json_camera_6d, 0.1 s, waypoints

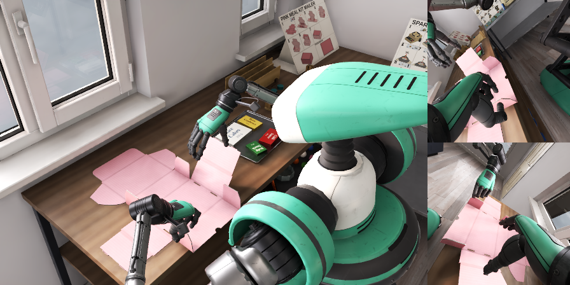R -6 23 1322, -4 82 57, -78 33 -53, 96, tips 16 -12 123, 21 106 124, 4 106 125, -13 107 121, -28 104 102. L -77 257 1187, 6 76 64, -62 53 -58, 14, tips 17 -27 106, 17 -68 108, 6 -44 74, -10 -41 66, -21 -39 59. Base. Camera 998, -1 -80 -60
{"right": {"position": [-0.006, 0.023, 1.322], "rotation": [0.623, 0.464, -0.630, -0.781, 0.332, -0.529], "gripper": 0.096, "thumb": [0.016, -0.012, 0.123], "index": [0.021, 0.106, 0.124], "middle": [0.004, 0.106, 0.125], "ring": [-0.013, 0.107, 0.121], "little": [-0.028, 0.104, 0.102]}, "left": {"position": [-0.077, 0.257, 1.187], "rotation": [0.781, 0.368, -0.504, -0.622, 0.530, -0.576], "gripper": 0.014, "thumb": [0.017, -0.027, 0.106], "index": [0.017, -0.068, 0.108], "middle": [0.006, -0.044, 0.074], "ring": [-0.010, -0.041, 0.066], "little": [-0.021, -0.039, 0.059]}, "base": [0.000, 0.000, 0.000]}

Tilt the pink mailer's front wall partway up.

{"right": {"position": [-0.048, 0.075, 1.302], "rotation": [0.622, 0.468, -0.627, -0.782, 0.341, -0.522], "gripper": 0.096, "thumb": [0.016, -0.012, 0.123], "index": [0.021, 0.106, 0.124], "middle": [0.004, 0.106, 0.125], "ring": [-0.013, 0.107, 0.121], "little": [-0.028, 0.104, 0.103]}, "left": {"position": [-0.077, 0.256, 1.187], "rotation": [0.783, 0.368, -0.501, -0.619, 0.530, -0.579], "gripper": 0.014, "thumb": [0.017, -0.027, 0.106], "index": [0.017, -0.068, 0.108], "middle": [0.006, -0.044, 0.074], "ring": [-0.010, -0.041, 0.065], "little": [-0.021, -0.039, 0.060]}, "base": [0.000, 0.000, 0.000]}
